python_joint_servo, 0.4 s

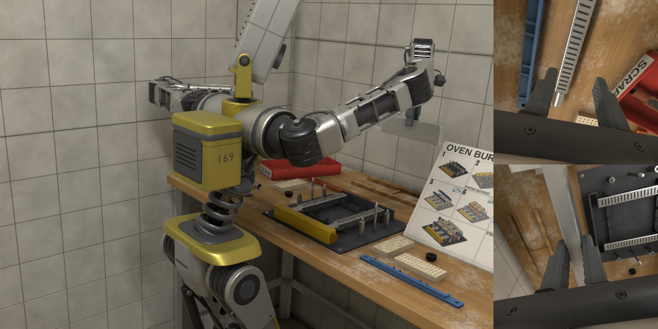R joints 116 21 -100 55 -70 103 -55, 548 -165 305, 0 0 -100, -100 0 0, 16. L joints 107 87 -108 115 -90 88 -59, 351 398 110, 1 0 -100, 100 5 0, 42. Torso joints 423. Base. Camera -728 -1009 602, 59 75 -29, 79 -61 3
right.servo_j([2.021, 0.359, -1.746, 0.963, -1.214, 1.804, -0.963])
right.gripper.move(0.016)
left.servo_j([1.861, 1.512, -1.880, 2.011, -1.562, 1.540, -1.023])
left.gripper.move(0.042)
torso.move(0.423)
base.move(0.000, 0.000, 0.000)

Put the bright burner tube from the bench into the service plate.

right.servo_j([2.024, 0.359, -1.745, 0.962, -1.214, 1.806, -0.962])
right.gripper.move(0.000)
left.servo_j([1.851, 1.540, -1.881, 2.035, -1.576, 1.540, -1.076])
